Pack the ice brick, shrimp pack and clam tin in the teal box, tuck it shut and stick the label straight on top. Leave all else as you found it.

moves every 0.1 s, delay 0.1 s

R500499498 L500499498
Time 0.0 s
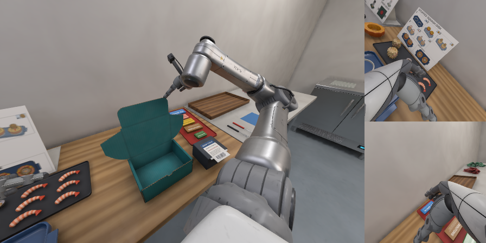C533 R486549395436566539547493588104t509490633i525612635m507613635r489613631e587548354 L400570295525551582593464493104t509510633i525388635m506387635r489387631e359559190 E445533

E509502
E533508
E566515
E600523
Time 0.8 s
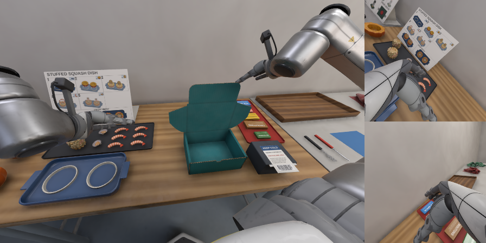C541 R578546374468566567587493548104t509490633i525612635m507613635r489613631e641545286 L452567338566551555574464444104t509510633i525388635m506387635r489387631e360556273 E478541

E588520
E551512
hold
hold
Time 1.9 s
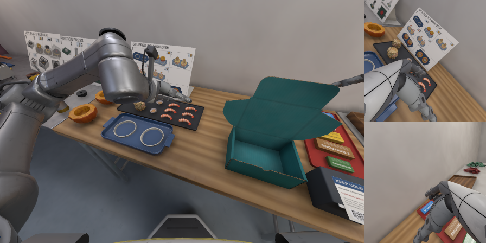C546 R626544335495566575599493513104t509490633i525612635m507613635r489613631e652544229 L496565348582551526548464420104t509510633i525388635m506387635r489387631e386554321 E500546

R499487499e500486501 L499487499e500488500
R499482499e500482500 L499483498e500484500
R499478498e500479501 L499478498e501481501
R499474498e500475502 L499474499e501477501
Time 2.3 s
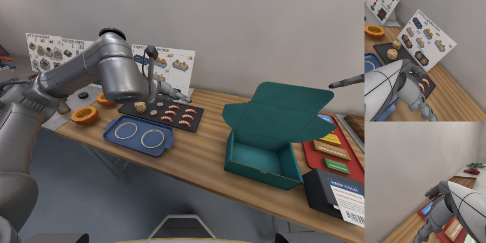C546 R627544335495566575599493513104t509490633i525612635m507613635r489613631e652544229 L496565347582551526548464420104t509510633i525388635m506387635r489387631e386554321 E500546

R499472499e500473502 L499472499e501475500
R499473499e500473501 L499474499e500476500
R498474499e500474501 L499476499e500477500
R498475499e500475501 L499476499e500477500
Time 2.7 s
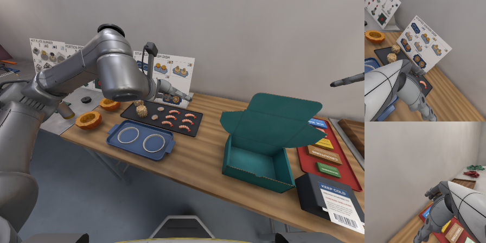C546 R627543335495566575599493513104t509490633i525612635m507613635r489613631e651543229 L496563347582551527548464420104t509510633i525388635m506387635r489387631e386553321 E500546

R499477499e500476500 L499477499e500479500
R499475498e500476500 L499476499e500478500
R499477498e500477500 L499478498e500479500
R499477499e500477501 L499477498e500479500
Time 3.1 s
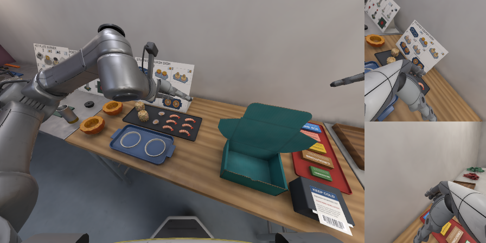C546 R627542335495566575599493513104t509490633i525612635m507613635r489613631e651543229 L496563348582551526548464420104t509510633i525388635m506387635r489387631e386553321 E500546

R499476499e500476501 L498477498e500479500
R499476499e500476501 L499478499e500479500
R498477498e500476500 L499478499e500479500
R498476498e500476500 L499476499e500478500
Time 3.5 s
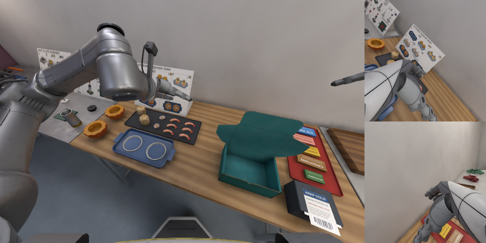C546 R627542335495566575599493513104t509490633i525612635m507613635r489613631e651543230 L496563347582551527548464420104t509510633i525388635m506387635r489387631e386553321 E500546

R499478498e500477501 L498478498e500480500
R499478499e500477501 L499479498e500480500
R499476499e500476501 L499477499e500478500
R499477499e500476501 L499477499e500478500
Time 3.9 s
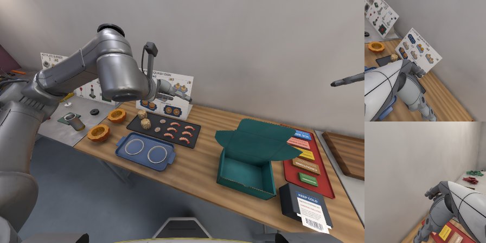C546 R627542335495566575599493513104t509490633i525612635m507613635r489613631e651543229 L496564347582551526548464420104t509510633i525388635m506387635r489387631e386553321 E500546

R499477498e500476500 L498477499e500479500
R498477498e500476500 L499478498e500480500
R498476498e500475501 L499476499e500478500
R498476499e500475501 L499476499e500478500
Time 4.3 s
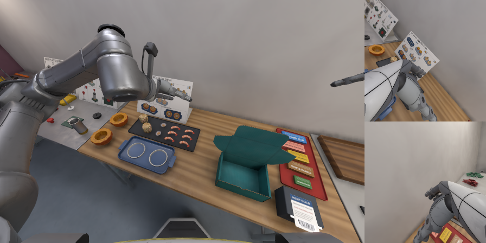C546 R627542334495566575599493513104t509490633i525612635m507613635r489613631e651543229 L496564347582551526548464420104t509510633i525388635m506387635r489387631e386553321 E500546

R499477499e500476500 L498477499e500479500
R499480498e500479500 L498481498e500482500
R499484498e500481500 L499485498e499485499
R499488498e500485500 L499489498e500490500
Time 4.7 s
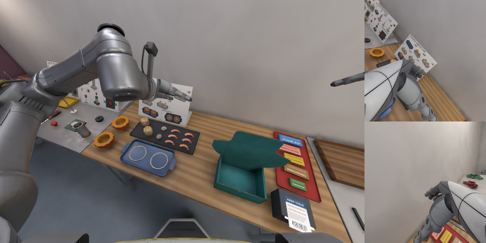C546 R627542335495566575599493513104t509490633i525612635m507613635r489613631e651543229 L496563347582551527548464420104t509510633i525388635m506387635r489387631e386553321 E500546

L499494499e500495500
R498498499
R498498499
hold
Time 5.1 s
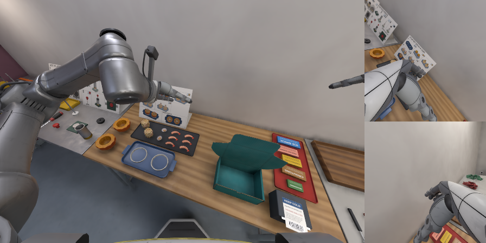C546 R627544335495566575599493513104t509490633i525612635m507613635r489613631e651544229 L496565347582551526548464420104t509510633i525388635m506387635r489387631e386554321 E500546

hold
hold
Li499500500m500503500
Li497500500m499521497r499514501
Li494500500m499551481r499542493
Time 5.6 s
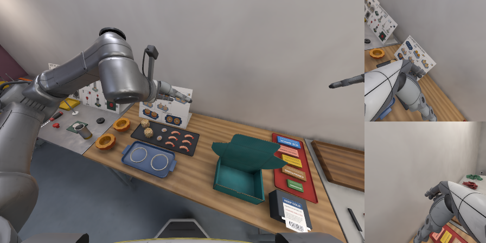C546 R626544334495566575599493513104t509490633i525612635m507613635r489613631e651544229 L496565347582551526548464420104t509510633i524387635m506390635r489387631e386554321 E500546

Li493500500m500557455r500564464
Lm501538452r501549446
Lm501513468r502523456
hold
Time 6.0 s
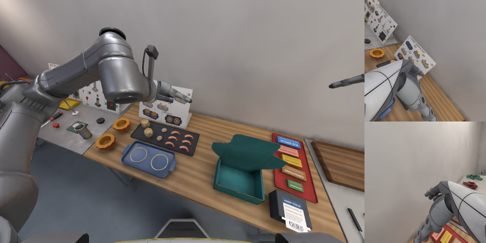C546 R626544334495566575599493513104t509490633i525612635m507613635r489613631e651544229 L496565347582551526548464420073t509510633i517389635m506452587r488455586e386554321 E500546

Lm500500496r501501493
Lr500499495
Ri499500500m500497500 Lr500499496
Ri497500500m499479497r499486501
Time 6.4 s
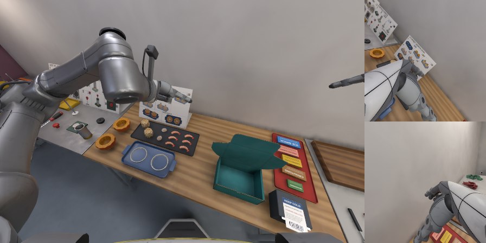C546 R626544334495566575599493513104t509490633i525612635m507613635r489613631e651544229 L496565347582551526548464420073t509510633i517389635m506453580r489457573e386554321 E500546

Ri494500500m499449481r499458493
Ri493500499m500442455r500436464
Rm501462452r501451446
Rm501487468r502477455
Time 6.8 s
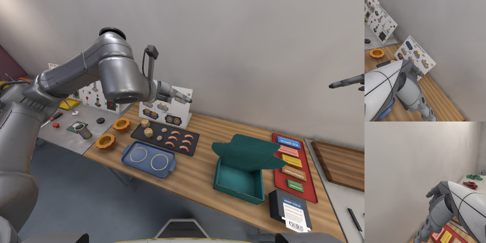C546 R626544334495566575599493513076t509490633i518612634m506552601r488553608e651543229 L496565347582551526548464420073t509510633i517389635m506453580r489456572e386554321 E500546

Rm501499489r501496480
Rm500500496r501499493
Rr500501495
hold
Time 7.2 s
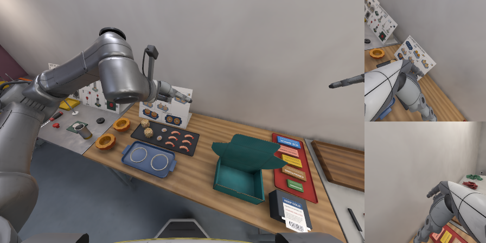C546 R626544334495566575599493513074t509490633i517612634m507547581r489543574e651543229 L496565347582551526548464420073t509510633i517389635m506453580r489456572e386554321 E500546

Rt500503501i499495502 Lt500497501i499501501
R495502499499499502500t501506501i500490502 L495500499497500499500t501494501i499505501
R489507500498497505500t502509501i500487501 L491501499492500498500t502491501i500508501
R479515500497495510500t502510500i500489500 L484504500485500497500t502490500i500509500
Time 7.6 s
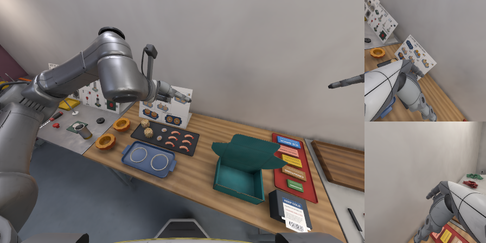C546 R625545335493567574599496514065t509495634i516604636m506547580r489544572e651543229 L495565348582551525548462421066t509505634i516393635m506453580r489456572e385554321 E500546

R470522501495492516500t502509499i500491499 L478506500478499495500t501491500i500510500
R461529500492490522500t502509500i500496500 L472508501471498493500t502491500i500510500
R455534499490490527500t501504500i500496500 L469509502466496492500t501491500i500504500
R452534495488491530500t501505500i500496500 L469510502464493490500t500497500i500503500
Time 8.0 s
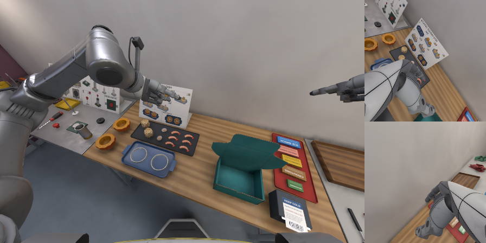C546 R611556335468568566595522524048t511507634i516594635m506547580r489544572e652544230 L486568348586551509546434441048t511493634i516406636m506453580r489456572e379557315 E500546

R451533492486493532500 L470511502465491490500t500497500i500503500
R452529488483496534500t500501500e500498506 L470512502465489490500t500496500i500505500r500500499
R453525485481499535500t500508500i500492500m500500499r500500498e500496505 L471511501466486489500t500502500i500499500
R455519483480502535500t500501500i499500500m500500501r500499500e500498505 L472511500467483489500t500500499i500501500
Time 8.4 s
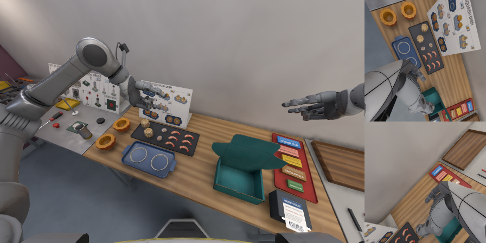C546 R590569331434557550572566520042t512510634i516590635m506547580r489544571e652545232 L474573348592540499540409489041t512488634i516410636m506453580r489456571e372565309 E500546

R458515483478505535500i500502500m500500501e500499506 L473511499468482490500t500495499i501508499
R463510485476508534500t500498500r500500501 L473510498469481490500t500502500i500499500r500500501
R468506487475510532500 L474510498470480490500t500501500i500498500
R472503490475513529500 L475510498471479491500t500501500
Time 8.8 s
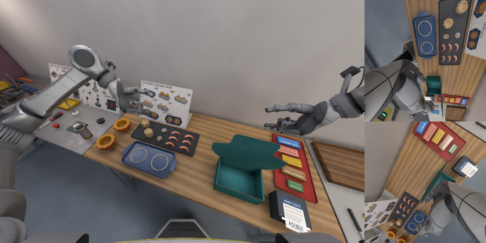C546 R572574326416534543532594489041t512512634i516590635m506547581r489543571e652544235 L464577349596528509522411540041t512489634i516411636m506453580r489456571e367572301 E500546

R476500493474515528500 L476509498471478491500
R481499497473517526500 L477508498472476491500
R484499501472518524500 L478508497473476491500
R488499505472520522500e499499509 L478508497473475492500
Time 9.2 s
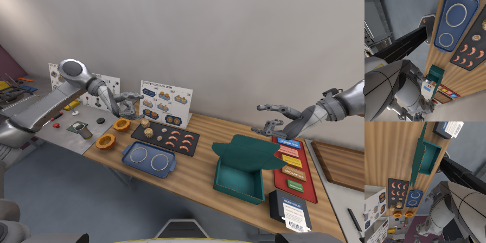C546 R563574325418519553488586451040t512512634i516590635m506547581r489543571e652544237 L454580350592524531491436576041t512488634i516410636m506453580r489456572e361577290 E500546

R491499509472521521500e499501509 L479507497474474492500
R494501512471522520500 L480507497474474492500
R497503515471523519500 L480507498475473492500
R500505517471524517500 L480506498475473493500
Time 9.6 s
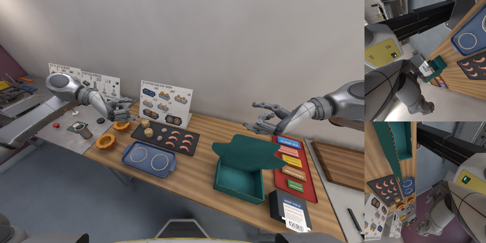C546 R560575330431522569448551432040t512512634i516590635m506547581r489543571e652544241 L445584350579531553455471584041t512488634i516410636m506453580r489456572e354579277 E500546

R503507519471525516500 L481505498476473493500
R505510520471526515500 L481505498476472493500
R507512521471526514500 L482505499476471493500
R509515521471526513500 L482505499477471493500
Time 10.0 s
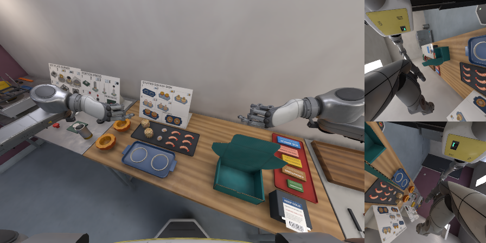C546 R562579339451540577418508443040t512512634i516590635m506547581r489543571e652546244 L436587351557548567423504563041t512488634i516410636m506453580r489456572e348575264 E500546

R511517521471526512500 L482505500478471493500
R512518519473524511500 L483504500480473494500
R512516516477522509500 L485503500482477495500
R509512511483517506500 L490502500487483496500
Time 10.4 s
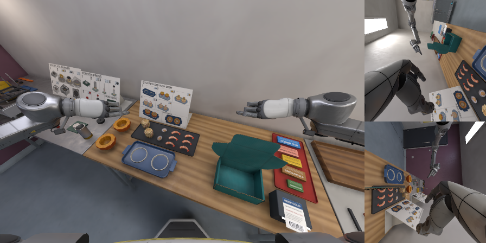C546 R567587348468564570405476479040t512512634i516590635m506547581r489543571e652546248 L427590352534566567406526523041t512488634i516410636m506453580r489456572e343565254 E500546

R506508507489511504500 L493501499492488498500
R504504503494506502500 L496501499496494499500
hold
hold
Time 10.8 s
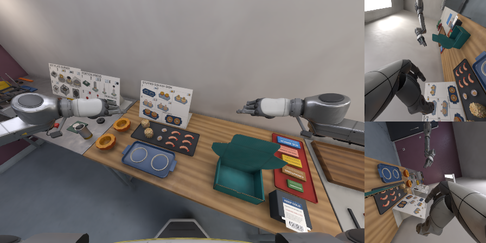C546 R570591351474572564405469496040t512512634i516590635m506547581r489543571e651545250 L424591352527572564405531505041t512488634i516410636m506453580r489456572e342557251 E500546

hold
hold
hold
R500499497 L500498497
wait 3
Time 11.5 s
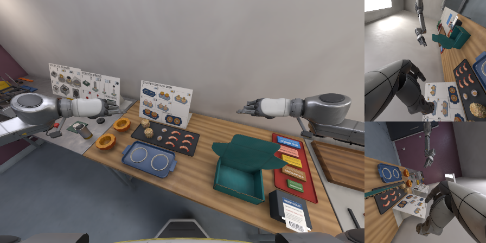C546 R570591350474572564405470496040t512512634i516590635m506547581r489543571e651544249 L424591352527572564405530506041t512488634i516410636m506453580r489456572e342557251 E500546

hold
B500498499
B498491494
B496480486
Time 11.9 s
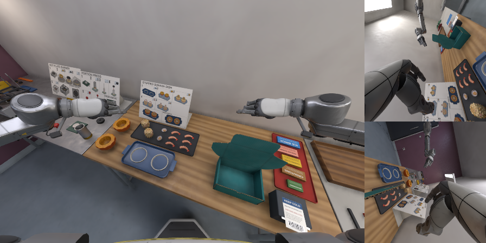C546 R570591350475572564405470496040t512512634i516590635m506547581r489543571e651544250 L425591352527572564405531506041t512488634i516410636m506453580r489456572e342557250 E500546

B494468478
R509500497 B492458471
B489449464
B488441459
